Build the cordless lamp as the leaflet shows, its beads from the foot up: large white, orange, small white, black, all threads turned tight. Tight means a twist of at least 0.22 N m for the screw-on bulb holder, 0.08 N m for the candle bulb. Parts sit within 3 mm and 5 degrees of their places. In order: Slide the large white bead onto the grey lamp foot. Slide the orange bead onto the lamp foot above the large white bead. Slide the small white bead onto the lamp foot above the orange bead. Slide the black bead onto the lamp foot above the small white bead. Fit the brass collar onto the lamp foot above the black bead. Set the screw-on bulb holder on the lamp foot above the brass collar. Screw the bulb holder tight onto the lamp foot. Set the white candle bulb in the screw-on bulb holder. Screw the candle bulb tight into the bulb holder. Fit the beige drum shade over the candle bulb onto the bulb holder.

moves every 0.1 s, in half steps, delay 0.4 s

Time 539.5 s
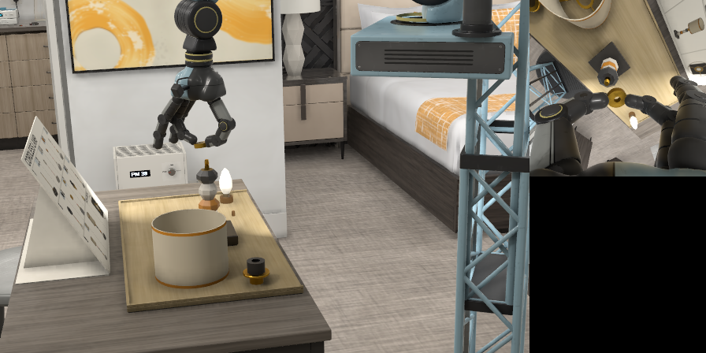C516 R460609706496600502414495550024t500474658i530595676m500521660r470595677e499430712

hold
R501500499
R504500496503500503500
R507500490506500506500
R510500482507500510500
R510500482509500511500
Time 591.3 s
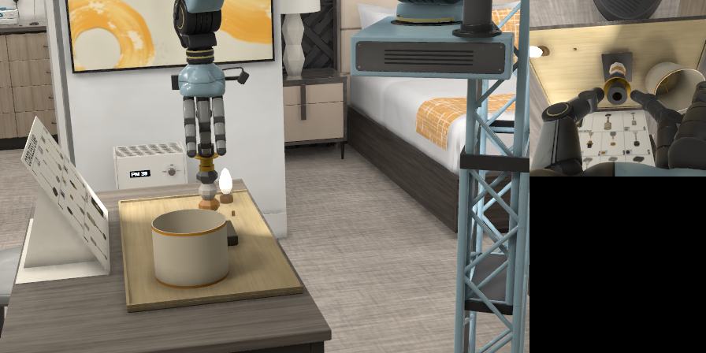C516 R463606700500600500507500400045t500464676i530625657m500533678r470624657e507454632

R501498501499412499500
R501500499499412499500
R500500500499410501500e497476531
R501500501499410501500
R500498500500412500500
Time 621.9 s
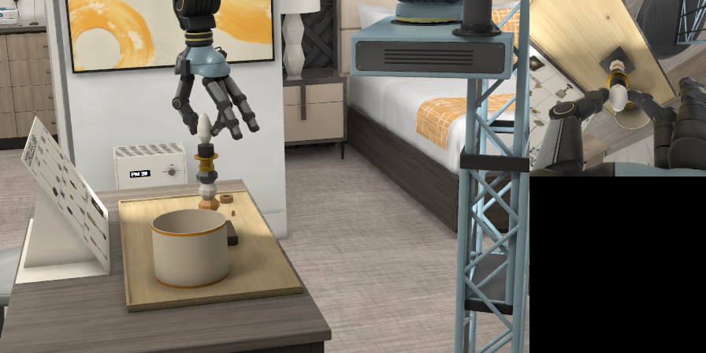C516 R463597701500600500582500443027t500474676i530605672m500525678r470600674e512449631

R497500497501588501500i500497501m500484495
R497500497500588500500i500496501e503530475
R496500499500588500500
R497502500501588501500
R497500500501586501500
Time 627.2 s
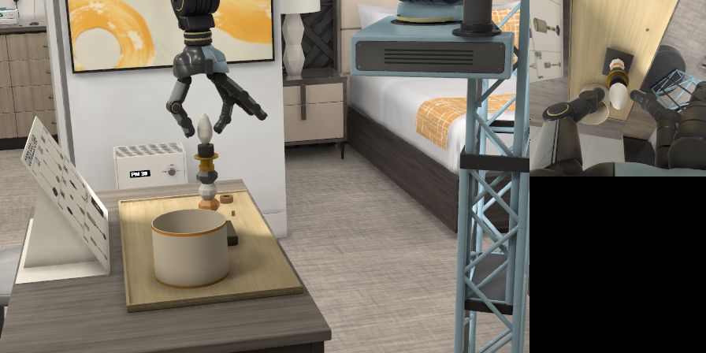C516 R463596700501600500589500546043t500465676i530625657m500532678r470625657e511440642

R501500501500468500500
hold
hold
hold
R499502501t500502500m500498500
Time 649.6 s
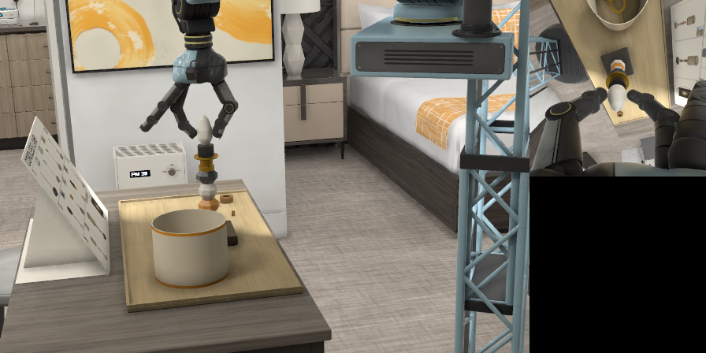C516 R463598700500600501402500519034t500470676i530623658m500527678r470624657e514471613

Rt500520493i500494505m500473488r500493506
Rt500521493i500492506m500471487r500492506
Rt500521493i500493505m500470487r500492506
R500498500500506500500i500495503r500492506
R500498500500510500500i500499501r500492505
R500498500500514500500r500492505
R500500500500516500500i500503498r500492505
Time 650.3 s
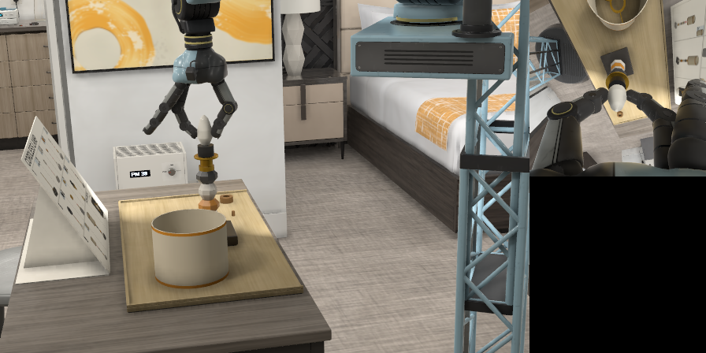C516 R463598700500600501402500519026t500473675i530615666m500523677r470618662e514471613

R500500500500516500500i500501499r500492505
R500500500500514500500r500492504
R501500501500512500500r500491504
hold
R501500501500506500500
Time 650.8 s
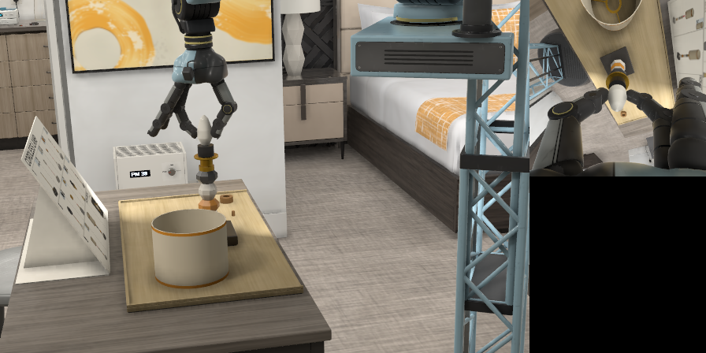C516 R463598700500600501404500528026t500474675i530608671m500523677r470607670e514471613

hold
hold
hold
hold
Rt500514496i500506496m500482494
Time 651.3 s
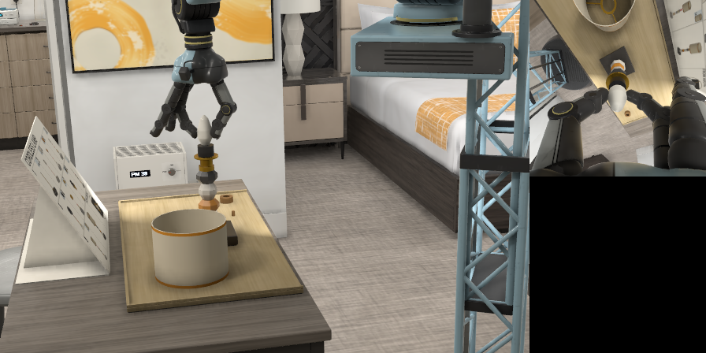C516 R463598700500600500406500534026t500474675i530603673m500523677r470596675e514471613

Rt500489504i500512492m500504502r500507497
Rt500447502i500510492m500548503r500515491
Rt500418488i500512490m500575495r500519488
R500500500500502500500t500426483m500584481r500516488
Rt500452481i500506494m500555479r500511492
R500500500t500473483i500503496
Rm500511492
Rt500491493
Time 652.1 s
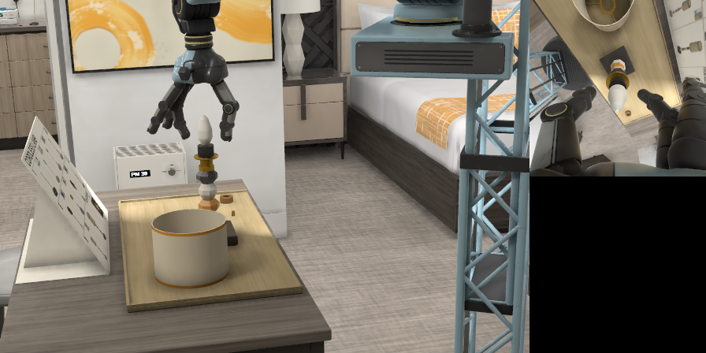C516 R463598700500600501406500535104t500434680i530612667m500562682r470608668e514471613

Ri500501499m500502498
Rt500497498
Rt500505505i500496502m500496502r500496502
R500500500499502501500t500509508i500492505m500493504r500492504
R500500497496506501500t500512510i500489507m500490506r500489506
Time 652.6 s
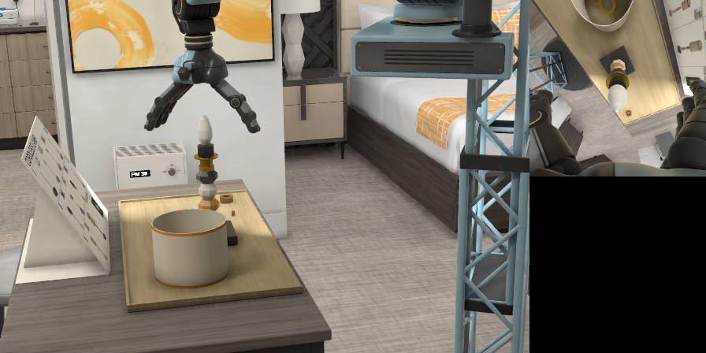C516 R463598700500600501407500536152t500384658i530618661m500618660r470619660e514471613

R500500494493510504500t500512509i500489508m500489508r500489507
R500504480489514509500t500506504i500493505m500490507r500493505e501490504
R497510458486518511500t500505504i500495504m500495504r500495504
R494516432484520513500t500499500i500499500m500500499r500501500
R491520412483520514500t500504502i500497501m500499500r500499500
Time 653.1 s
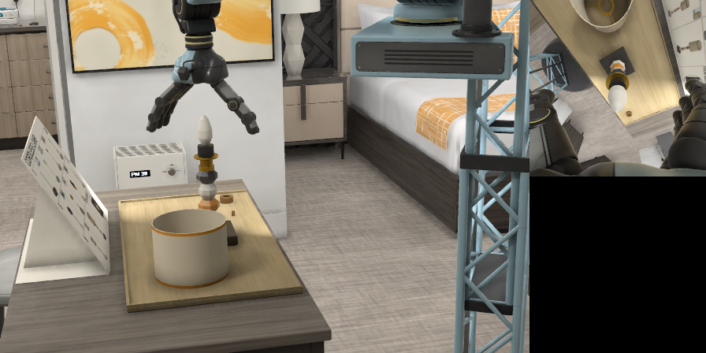C516 R463598700499600500407499537152t500386661i530612664m500613663r470613663e513471613

R490522402484520513500t500502501i500499501m500499501r500498501e539488477
R488524398486518511500t500504503i500499501m500500501e544498470
R487526397484520513500t500507504i500498501m500498501r500496502e542502469
R488528398482522513500t500512506i500495502m500495502r500494503e539504472
R491528410480524514500t500498499i500501500m500499501r500500501e532508476
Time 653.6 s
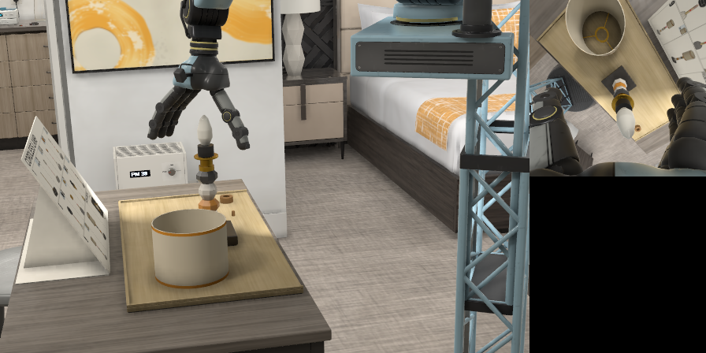C516 R461601687489599488415496552152t500394668i530603670m500604669r470605669e517467612

R494530426479524516500i500502499e523518477
R497530446480524517500i500502499r500502499
R498532470482522516500
R501532490484518513500
R501534501489512509500e484544490
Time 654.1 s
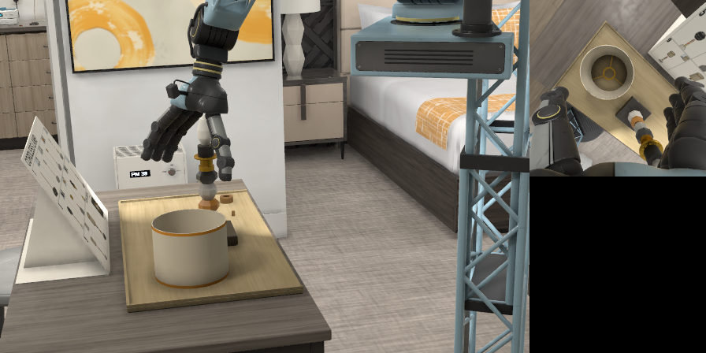C516 R457608661476595478427497568152t500403673i530600672m500600671r470600672e528468605

R501530501e487540490
R501520501
R500508500
R500504503
hold
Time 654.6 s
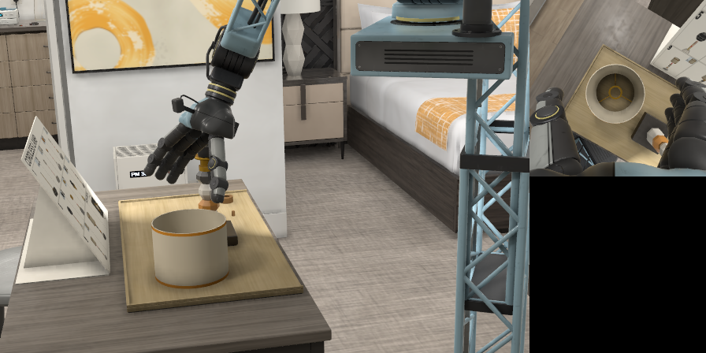C516 R457615653461588471439499579152t500396669i530602671m500602671r470601671e528476601

hold
hold
R500502500
R500508500
R501520499
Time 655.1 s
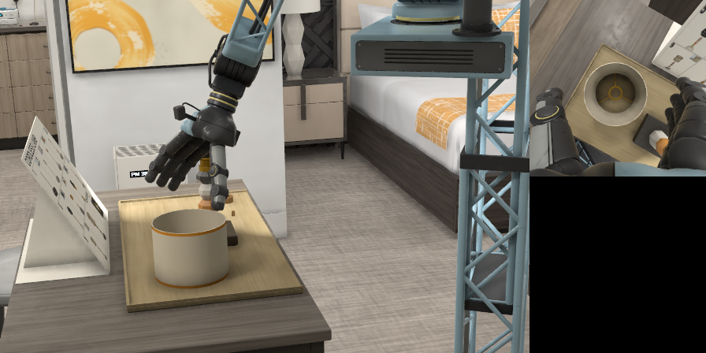C516 R457619653460587471440500580152t500396669i530602671m500602671r470602671e527479600

R501532499e494536492
R501548496e491552489
R501558496e489558489
R501558499e486556492
R500552500e489556494
R501540501
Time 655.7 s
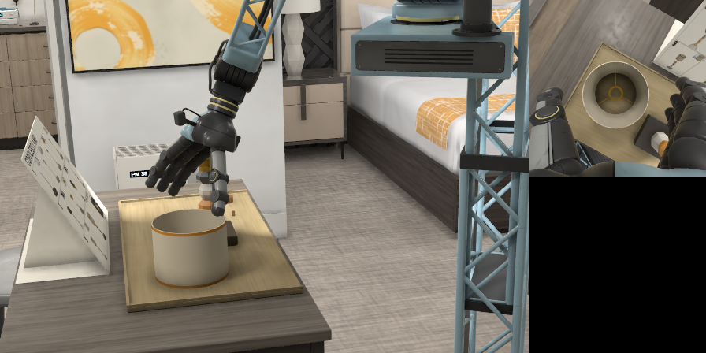C516 R457623653460587471440500580152t500396669i530602671m500602671r470602671e526483600

R503530500
R500516500
R499510501
hold
hold
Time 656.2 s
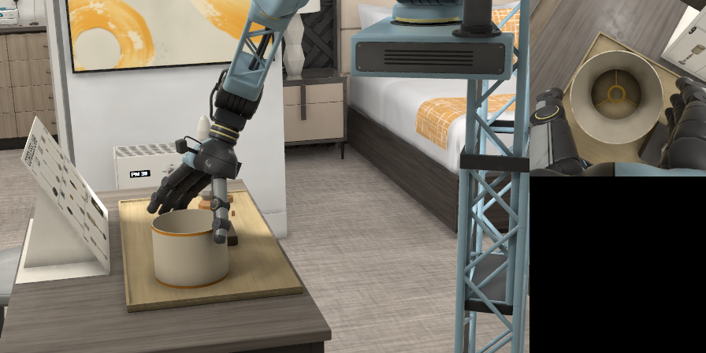C516 R457637652461587471440500580152t500396669i530602671m500602671r470602671e523497598

hold
Rt500506504i500498502m500496503r500498502
Rt500509506i500495504m500492505r500495504
Rt500512506i500491505m500489506r500492505
Rt500511504i500489506m500488505r500489506
Rt500501500i500488504m500488503r500488504
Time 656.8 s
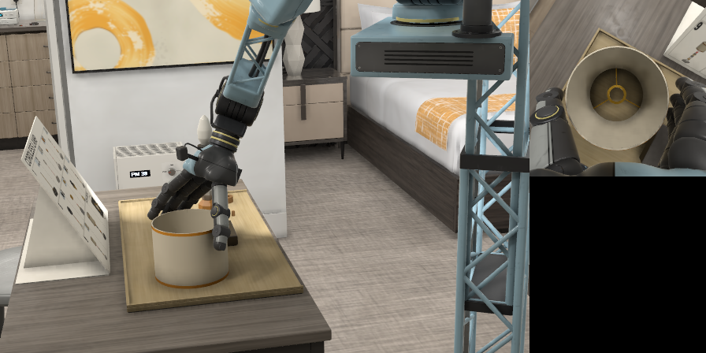C516 R457639652460587471440500580152t500396669i530602671m500602671r470602671e522498598

Rt500496498i500490502m500501499r500489502
Rt500493497i500491501r500490501
Ri500491500r500491500
Ri500490500r500490500
Ri500501500m500501500r500490500
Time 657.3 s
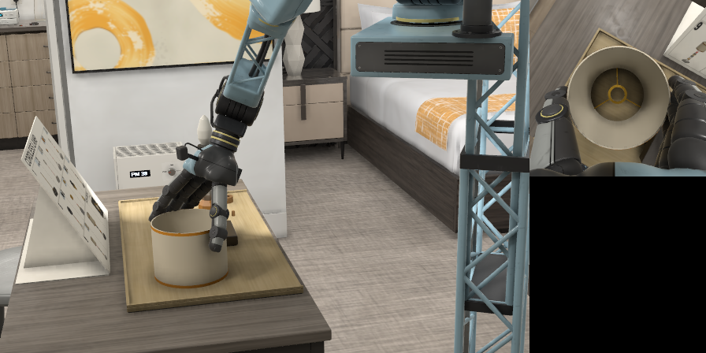C516 R457639652460587471440500580152t500407675i530590677m500590677r470591677e522498598

Rt500509505i500503500m500493503r500502500
Rt500514507i500501501m500491504r500503501
Rt500515507i500496501m500491503r500501501
Rt500510504r500495502
R500498503t500507503i500495501r500493502
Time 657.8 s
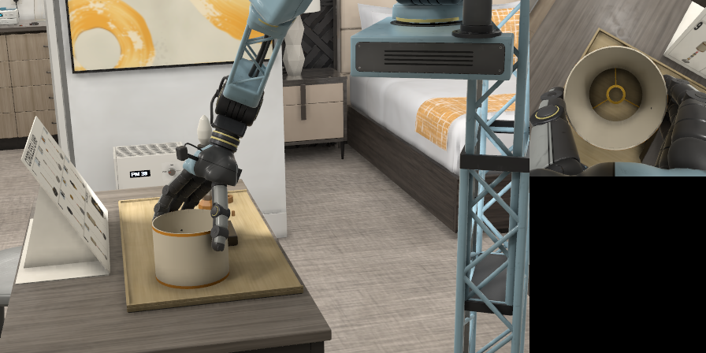C516 R457639652460587471440500580152t500400672i530577678m500593676r470577678e522498598

R501494501
R500484500e507492499
R500468500e510472499
R500446500e513450504
R500426500e517428508
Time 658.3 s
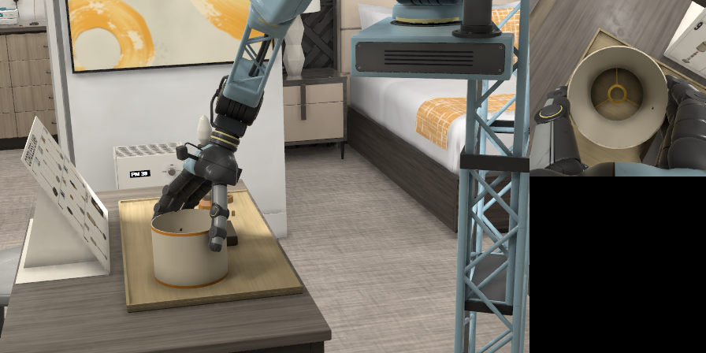C516 R457639652460587470440500580152t500408676i530580678m500587678r470579679e522498598

R500410500e526412514
R499396499e531396520
R500390500t500505502i500495501e538388527
R500386500e543382534
R501388504e544386538
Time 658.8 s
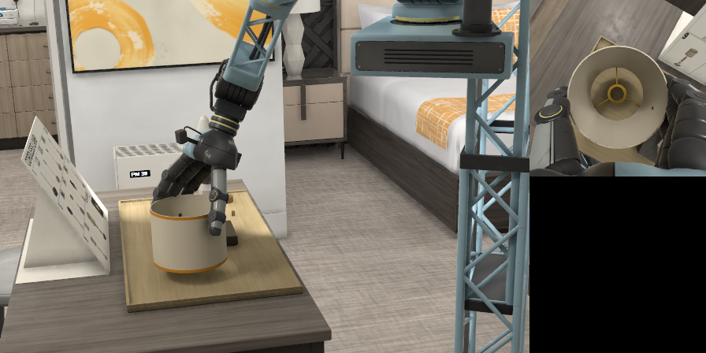C516 R457631652460587471440500580152t500407676i530580678m500587678r470579679e525489598

R500388511e544388544
R502390521e544394552
R502392533e540398559
R504398547e533406563
R507406558e526416565
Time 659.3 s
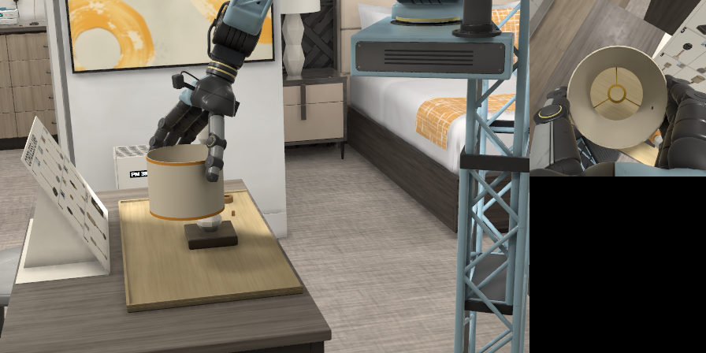C516 R457604652460587471440500580152t500407675i530579678m500587678r470578679e535460605

R507418572e516428566
R510428583e505440566
R512440593e493450564
R512448599i500495502m500496502e483460562
R512456602500500500500e476468561
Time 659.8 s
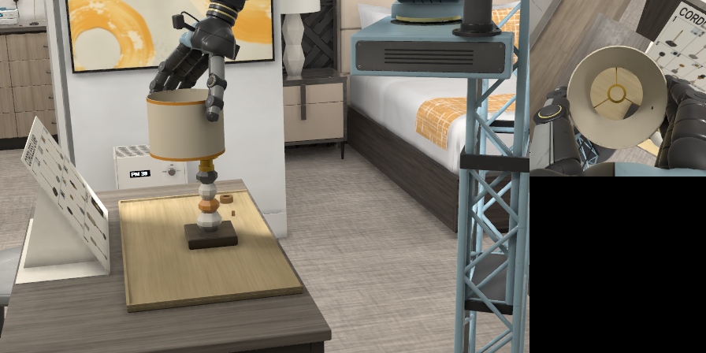C516 R458574662460587470440500580152t500407675i530579678m500587678r470578679e544435620

R512462602e471474558
R512480590e461488548
R509506571e448504536
R506528545e444518520
R502538521e451526504
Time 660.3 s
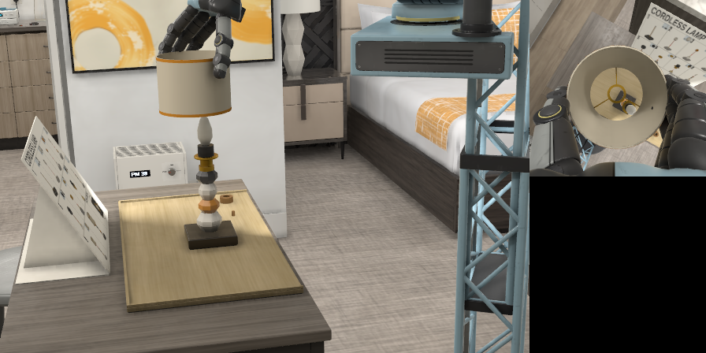C516 R462559685460587470440500580152t500407675i530579679m500587679r470578679e543422637

R501532504
R501520499
R500508500
hold
hold
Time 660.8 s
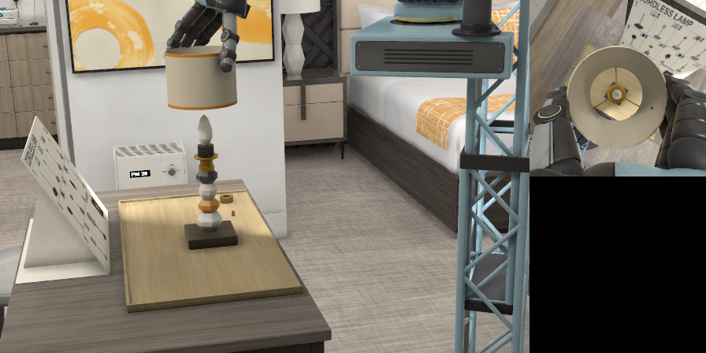C516 R464561701460587470440500580152t500407675i530579679m500587679r470578679e531423645

hold
hold
hold
R501502501
R501506501503500500500
R501514501
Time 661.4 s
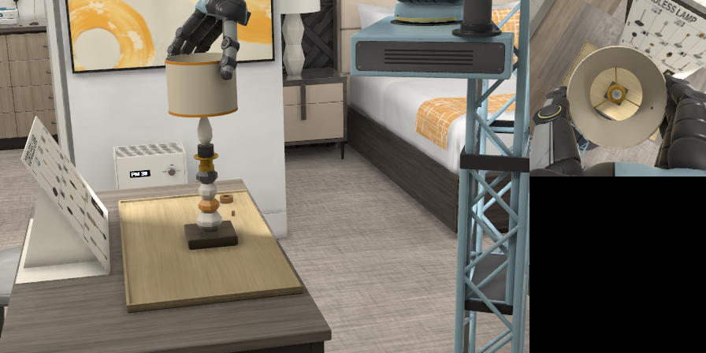C516 R464564701460587471440499580152t500407675i530579679m500587679r470578679e528425644

R501524501
R500538503
R499548501e453540490
R500552500e449546489
R503552500e450546490
R503548500e456542493
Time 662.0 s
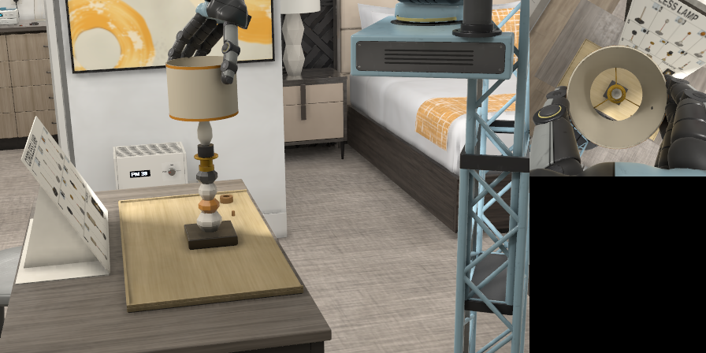C516 R464567701460587472440498580152t500407675i530579679m500587679r470578679e526427643

R501540501e463538495
R501530501e473528496
R501524501e480522497
R501522501e483522497
R500520500
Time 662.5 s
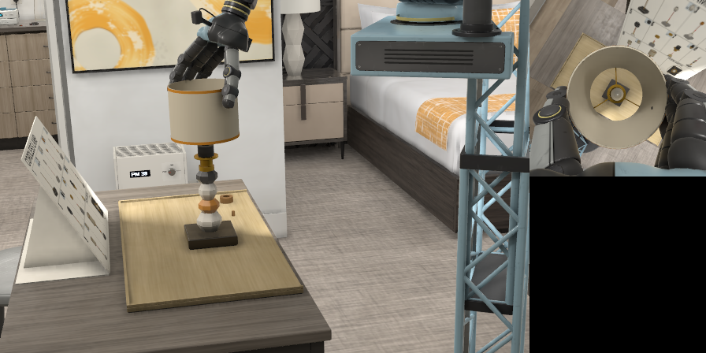C516 R464578701460587472440498580152t500407675i530579679m500586679r470578679e514438641

R500518500
R500516500
R501512501
R501506501
hold
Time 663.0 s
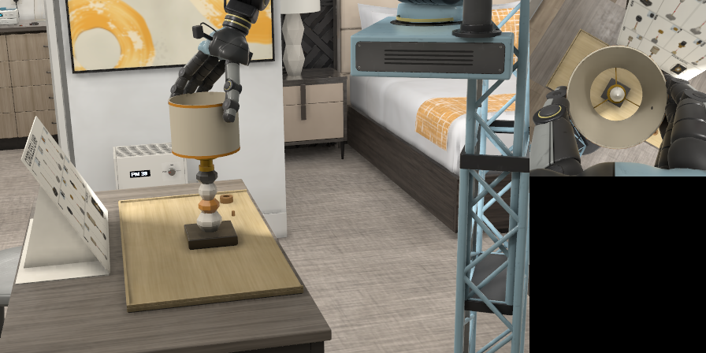C516 R464586701460587472440498580152t500407675i530579679m500586679r470578679e508445640

hold
R500500500t500503501i500498500m500498500r500497500
Rt500499500i500500501m500500501r500501500
Ri500501500m500501500
R500500500
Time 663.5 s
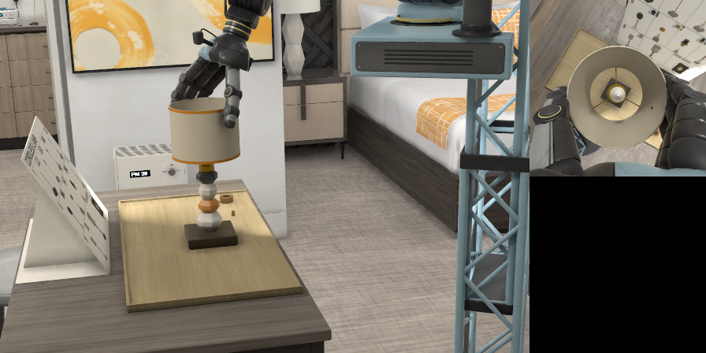C516 R464589701460587472440498580152t500406675i530579679m500586679r470578679e506447640

Rt500501500i500501500m500500501r500501500
Rt500501500i500501500m500501500
Rt500496498i500504501m500504499r500505501
Rt500492495i500513497m500508495r500511498
Rt500487492i500517494m500512493r500518494
Rt500488491i500517491m500513491r500518491
Rt500491493i500513492m500510493r500515491
Rt500497497m500504496
Rt500499500i500504497m500501499
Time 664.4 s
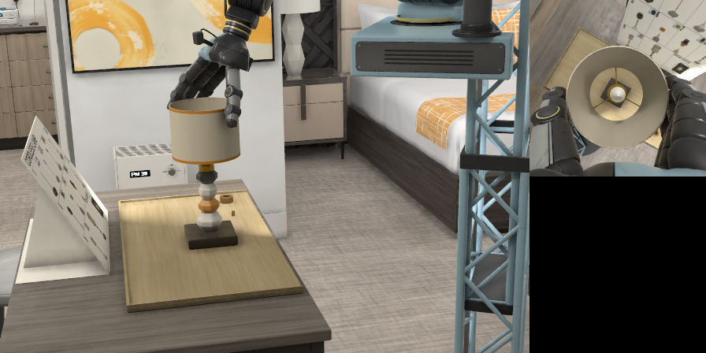C516 R464589701460587472440498580152t500400672i530589678m500595676r470587678e506447640

Rt500502502r500502499
R500498500
R500494500t500502501
R500486500
R501474501e518478501
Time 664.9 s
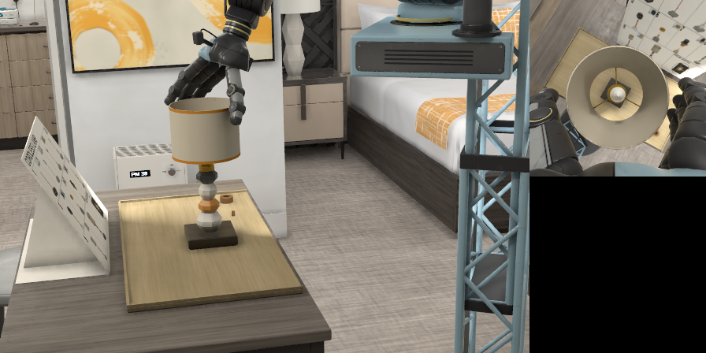C516 R464589701460587472440498580152t500390665i530605669m500605668r470604669e506447640

R501456501e534462506
R500440500e551446508
R504426504e564434515
R513418510499500499500e569428521
R524422518e568432528
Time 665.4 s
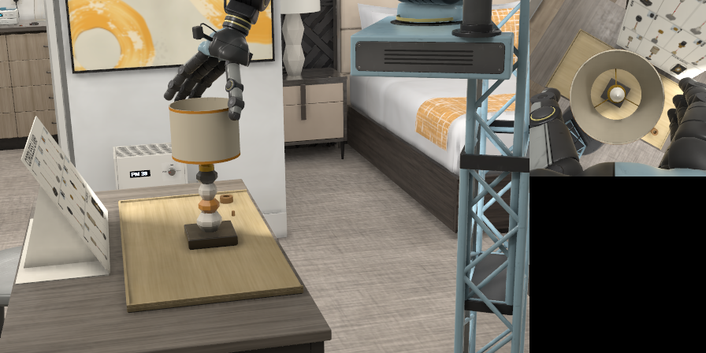C516 R464585701460587472440498580152t500392666i530605669m500605668r470605668e508444640

R535434527e557442531
R538452530e544456530
R531464525e533468524
R521478518
R513488510
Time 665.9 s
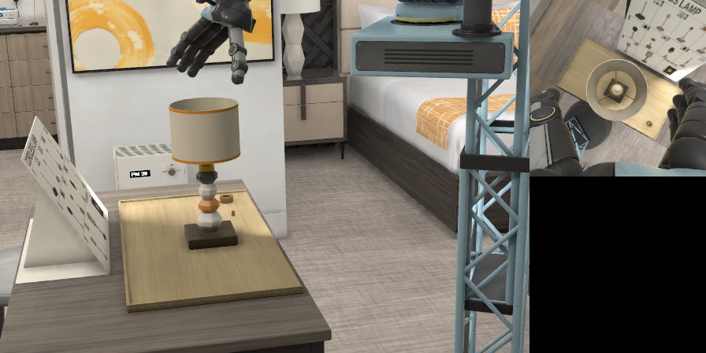C516 R468566704460587471440499580152t500392666i530605669m500605668r470605668e524428644

R506496503
R501498501
hold
hold
hold
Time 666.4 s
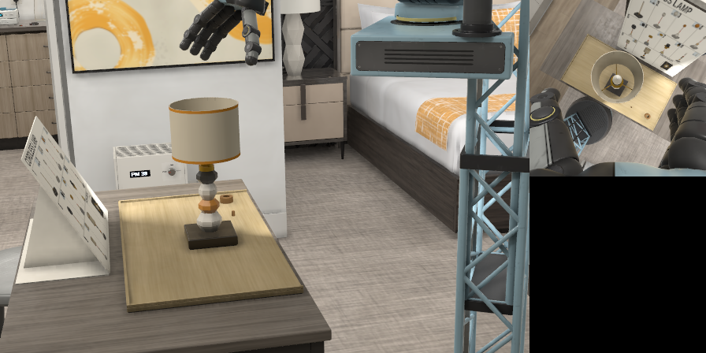C516 R474559709460587471440499580152t500392666i530605669m500605668r470605668e532420650

hold
hold
R500500500
hold
hold
